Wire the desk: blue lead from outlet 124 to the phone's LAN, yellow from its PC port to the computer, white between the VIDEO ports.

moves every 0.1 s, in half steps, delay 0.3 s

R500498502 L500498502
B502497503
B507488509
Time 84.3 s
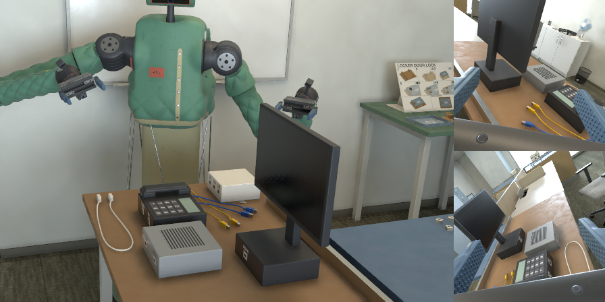C518 R389613721550507413417534455110e260647832 L560627745465507407406497535110e573718878

R498498500 B514476518
B521466526
B526459531
B530453536
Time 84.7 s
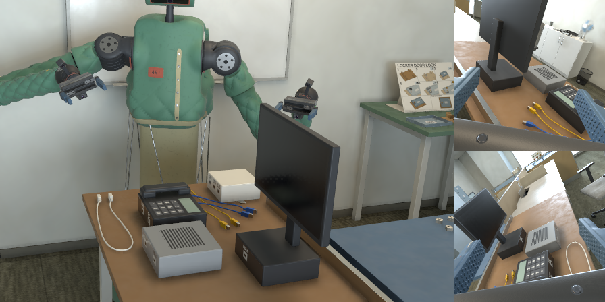C518 R390613718551507414418533454110e259647829 L561628745467507406406496533110e571718878

B531450539
B532448540
B530452537
B526458533
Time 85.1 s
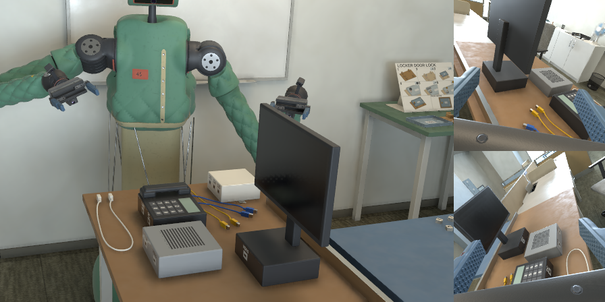C518 R388614701559507420423534446110e249647801 L555627745476507403403497523110e555718879

B521466526
B515476518
B507488509
hold
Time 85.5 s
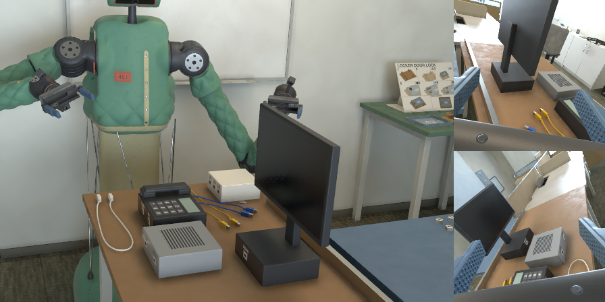C518 R389614683568507427429534438110e240647767 L551627745487508401401497513110e536718879

hold
hold
hold
hold
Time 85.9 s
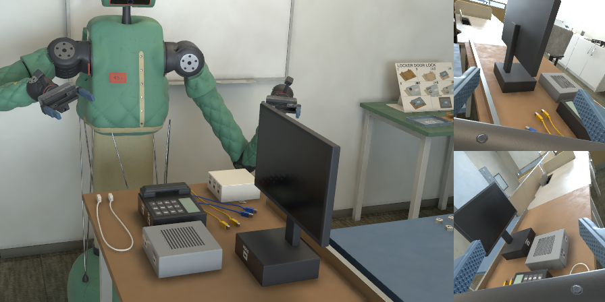C518 R391613680570507429431534436110e239647755 L551627746489507401401497510110e530718879

hold
hold
hold
hold
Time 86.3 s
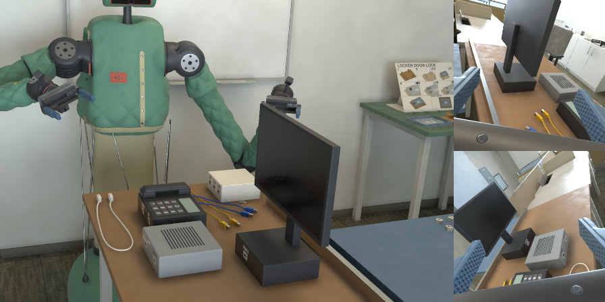C518 R390614679569507428431534436110e238647756 L550627745489507401401497511110e530718878

R508498500498496498460 L498502511505502503460
R516498499497492495460 L494508520512504508460
R528500496496486491460 L490514529521506512460
R535502493494480489460 L486518533528506515460
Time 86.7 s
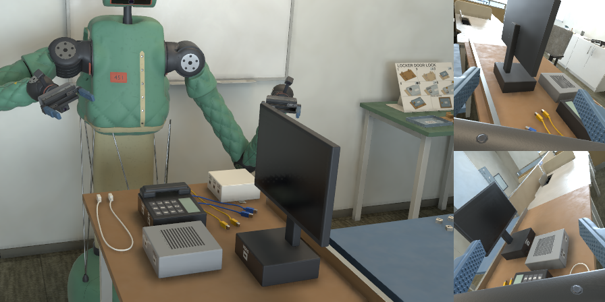C518 R391613680570507429431534436110e238647756 L550627746489508401401496511110e530718878

R541504491494478489460 L486520530530506518460
R543506493494478489463 L486518523530504518467
R545510493494476489500 L487518515532502518500
R543512493496478491500 L489518506534502517500
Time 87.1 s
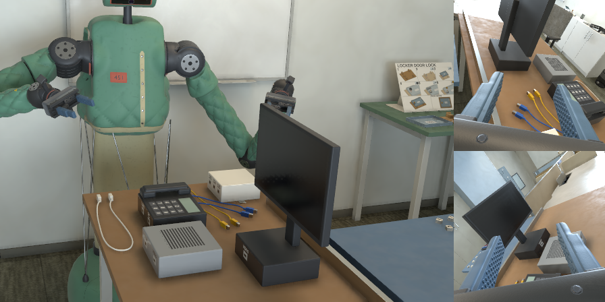C518 R397614678578499437442535427052e241651754 L548631751484523404402485513050e535714884

R544514495499478494500 L489514498534500517500
R546518495499478496500 L488514492534496517500
R546518495499478496500 L489514484534494515500
R546520497500478498500 L489514478533492514500
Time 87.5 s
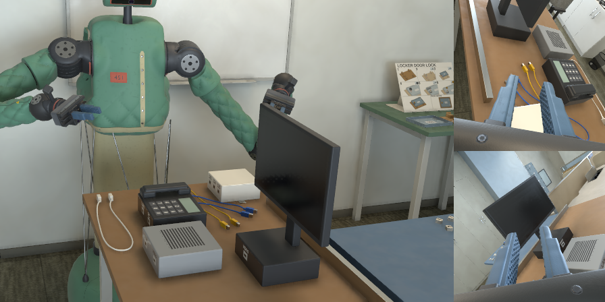C518 R407617676587491452458537417025e246653749 L545636754478543413405469509027e546705886

R544520497502478500500 L490512471533490514500
R542520497502478502500 L489512468531488514500
R545522499503480504500 L490514463531486512500
R545524499505480505500 L491516459531484512500e553440442
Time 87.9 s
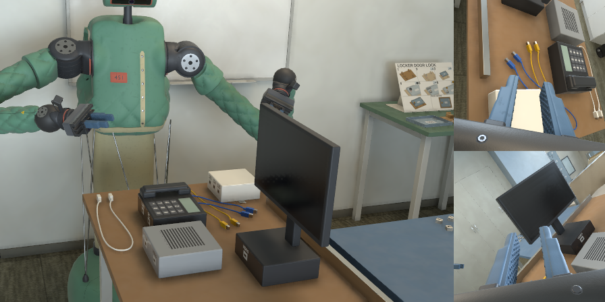C518 R418622674594489467473537411025e250645740 L543640749476562425410458494027e559693883

R545522501506480507500 L491518455531484510500e545446433
R545522501506480509500 L488520451531482510500e538452425
R544522503506480511500 L490522451528480508500e526464419
R544520505507480513500 L489524449528478506500e516476411
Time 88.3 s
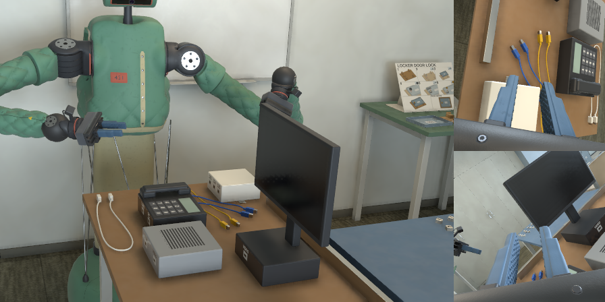C518 R428627673598492481486540409025e255630730 L541644740477576439416453473027e572680873

R544518507507482513500 L487526448528478506500e503490405
R545518509507482515500 L486530444527476505500e504482409
R543518510510482516500 L487536446525474503500e508472421
R545512511510482518500 L485538448525474503500e507470425
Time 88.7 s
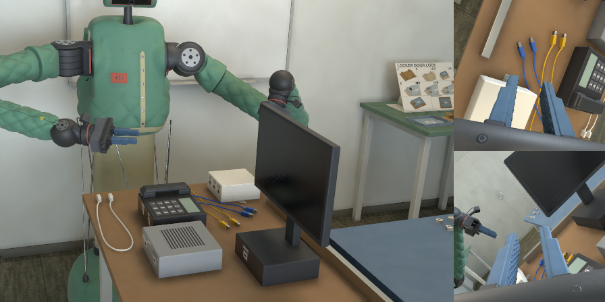C518 R439633673600500496496544410025e265612719 L539650728481587455424458450027e578671857

R544512513510484518500 L484544452525474501500e505468427
R542508514510484520500 L486548452524472499500e502470430
R540508516511482522500 L484554454522472499500e491486428
R541504518509484525500 L483558457522472497500e487490429
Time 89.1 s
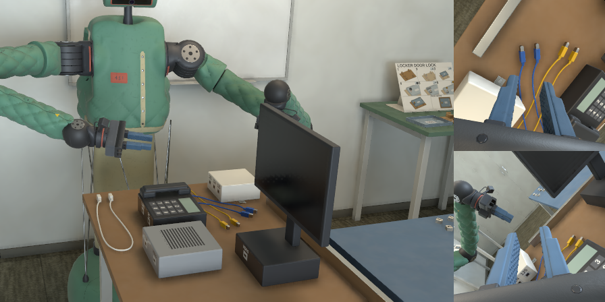C518 R449637675599512510503550413025e279594710 L537659716486594470437468429027e580666840

R541504520509484525500 L481564459522470497500e488488431
R539498521511484524500 L482566463520470496500e485492436
R531496520511486522500e591436493 L482564471517474494500e480502445
R524492519508488521500e581448496 L483556479513478495500e486494452
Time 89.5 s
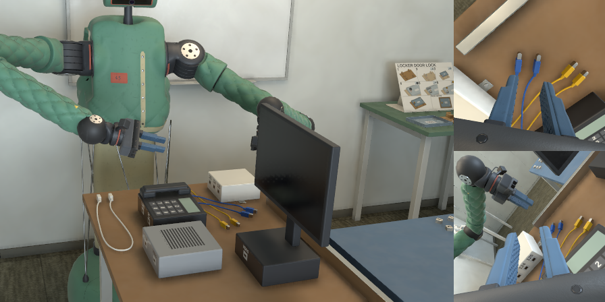C518 R459639678593527524504558418025e296575705 L533673705492599486455484412027e579660827

R517494513505492515500 L487538486509484496500e491492465
R513494512502494510500 L490524492505488497500e486506472
R504496507501498506500 L493512497
hold
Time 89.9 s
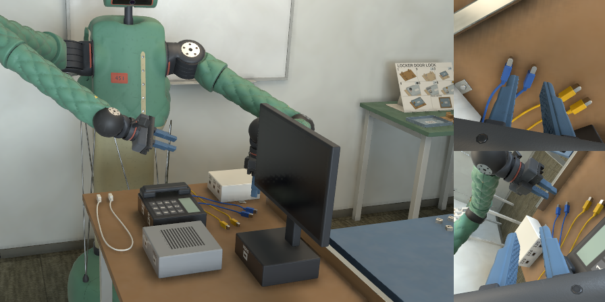C518 R466639681585539535503564424025e313559705 L531687699497600498472497404027e577658817

L498496502500500500500
hold
hold
hold
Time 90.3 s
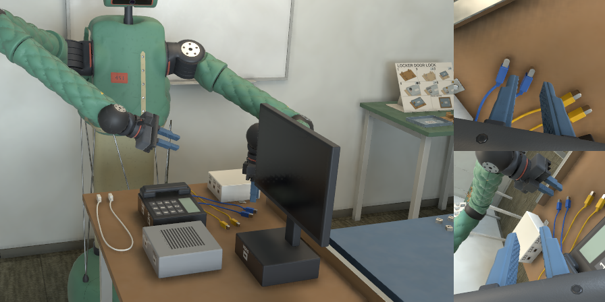C518 R467639682583541537501565424025e318554705 L530689698498600499475499403027e576658814

L496496501
R496494503 L496494501
hold
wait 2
L494504501500504500500
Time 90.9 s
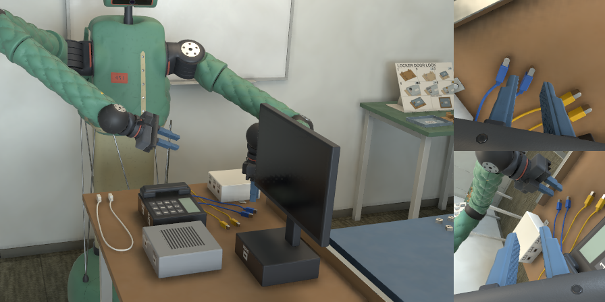C518 R467638682583541537501565424025e318554705 L529689698498600499475499403027e576658814

L492512502500508500500
L488526500500514500500
L487534499500516500500
L488538500500514498500
L492536502500512498500
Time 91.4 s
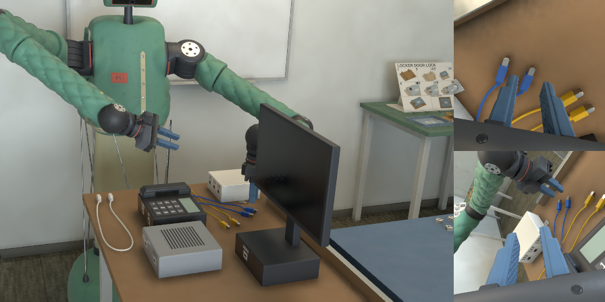C518 R467638682583541537501565424025e318554705 L529691698498600500472499404027e576659814

L494530501500510500500
L496522501500508500500
L496516503
L498508502500502500500
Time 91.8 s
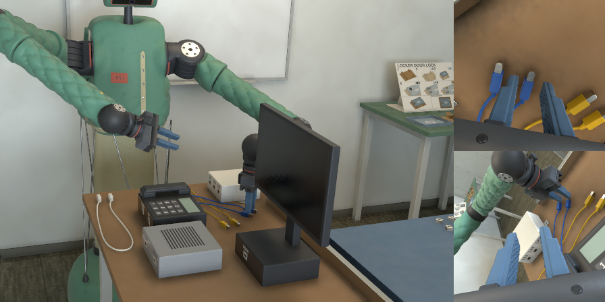C518 R467638682583541537501565424025e318554705 L527700698498600500462499408027e575661814

hold
L498498500
L498496500500500500473
hold
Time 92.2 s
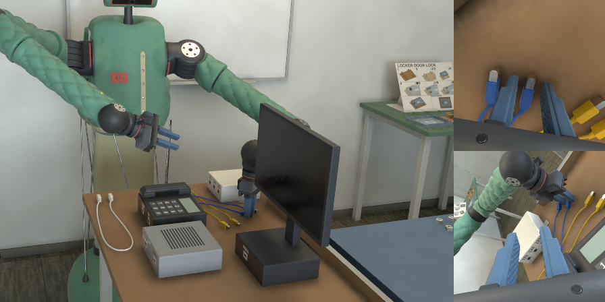C518 R467638682583541537501565424025e318554705 L527704698498600500458500409027e574662815

hold
hold
hold
hold
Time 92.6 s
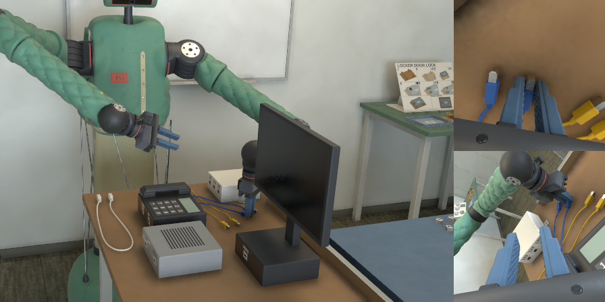C518 R467638682583541537501565424025e318554705 L527704698498600500458500409011e574662815

L494488501496498501500
L487478499492498500500
L481462496484496501500
L472446494478494504500
R498498502498500502500 L463434491473492506500
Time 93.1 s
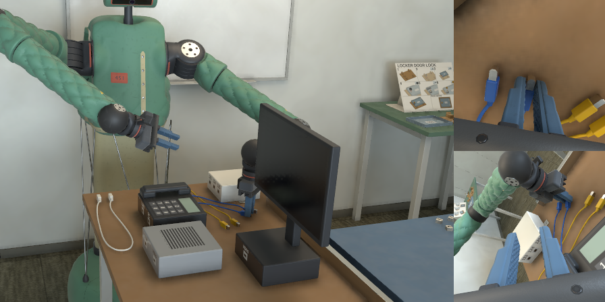C518 R467638682583541537501565424025e318554705 L526703698498600499459498409011e574662815

R501498504e515512493 L455426489469492506500
R501498504498498502500e510522490 L450422486467492507500
Re510522490 L448426484466490505500
R500496500500500502500 L443424483466490505500
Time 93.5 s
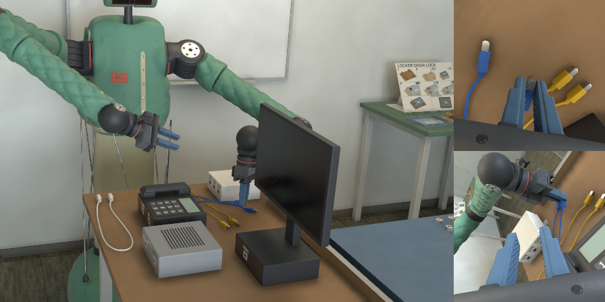C518 R467638682583542537501565424025e318553705 L519691696495598480464480409011e576662818

R500498502 L442422485467492507500
R501498504498500502500 L438420484465492507500
R501498506497500505500 L438422484466492505500
L436420487466490505500
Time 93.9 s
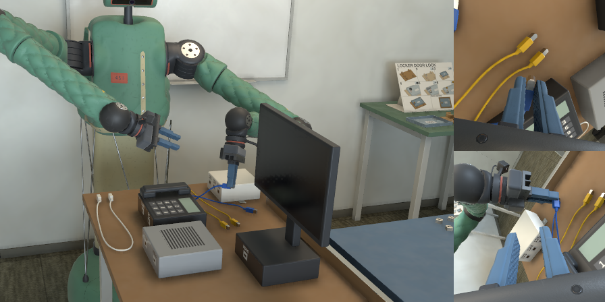C518 R468639683582544537500565424025e318555705 L508675692493590456471456415011e576662819

R501498504498500502500 L436420487468490505500
L443426489472492502500
R500498502500500502500 L456440493478494501500e481510469
L469456498482496502500e485506479
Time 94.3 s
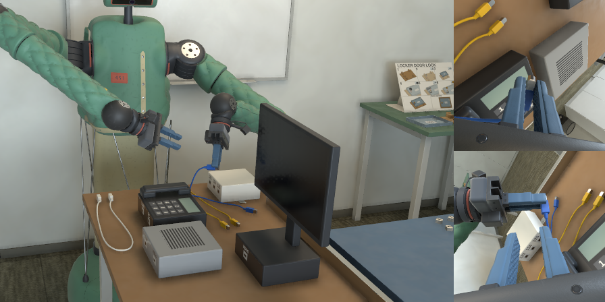C518 R468639683581546537498564423025e320552705 L495658689493575435480435427011e572666815

R499496504498500502500 L482472500490498502500e489508486
L490484500494498501500e492506489
L494492501
L496496503
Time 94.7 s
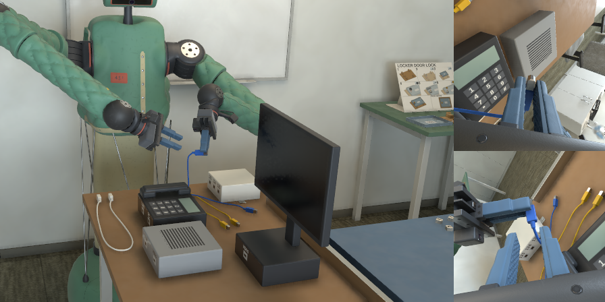C518 R469639683580547537498564423025e321551706 L486647688495565424483424437011e569668809

hold
R498498500
hold
hold
R510504508500498498500
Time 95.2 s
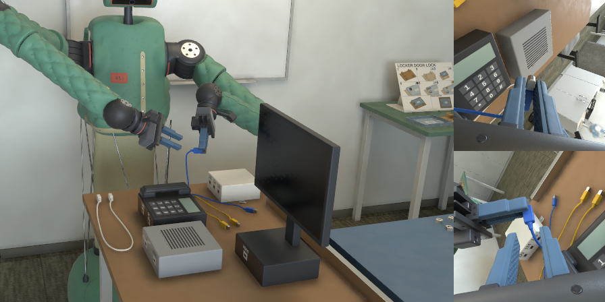C518 R469639683580548536497563423025e322550706 L486646688495563423484423438011e568668808

R523512514
R532520518500498498500
R539522521500498498500
R535518519500498498500
R524514516
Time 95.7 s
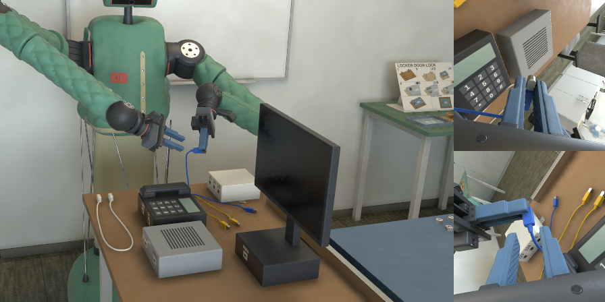C518 R472641684580548537498563423025e324552705 L486646688496563423484423438011e568668808

R515506511500500498500
R510502508
R503500504
hold
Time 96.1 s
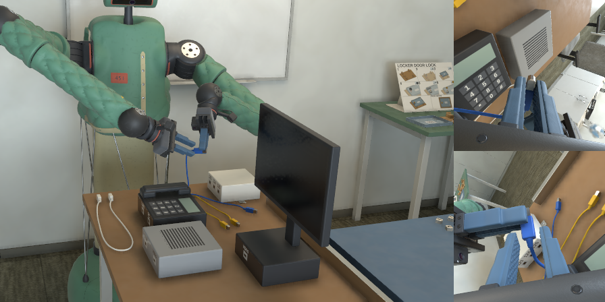C518 R479645688580547538500563422025e330557702 L486646688495564423484423438011e568668808

R496496501500500500475
hold
hold
R498498502
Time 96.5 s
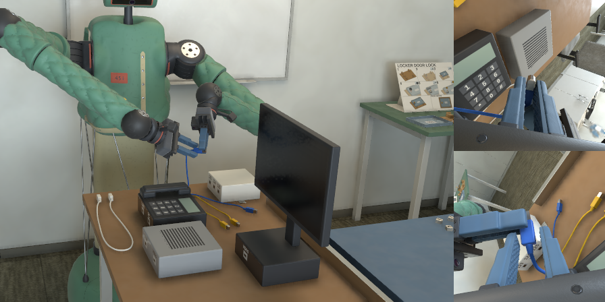C518 R481646689580546538500563422025e331558702 L486646688495563423484423438011e568668808

hold
hold
hold
hold
L496496501500500500518
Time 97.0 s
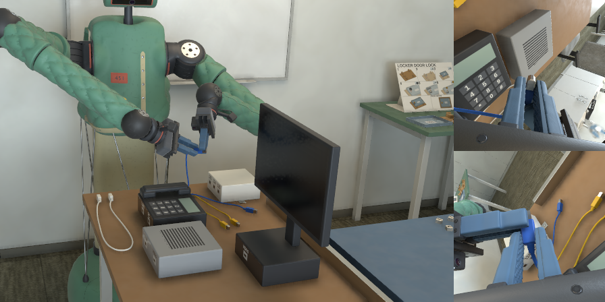C518 R481646689580546538501563423015e331558702 L486646688496564423484423438011e568668808

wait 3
L498496502
hold
L497492507
L497486515
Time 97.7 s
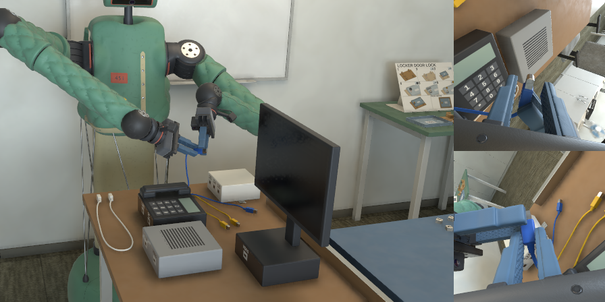C518 R481646689580547538500563422015e331558702 L486646688496564423484423438029e568668808

L498474531
L500460547
R483506497496498499500 L499474537503502495485
R459524490487492499500e491516496 L500512508506502491500
R437540482482490500500 L494540483509502486500
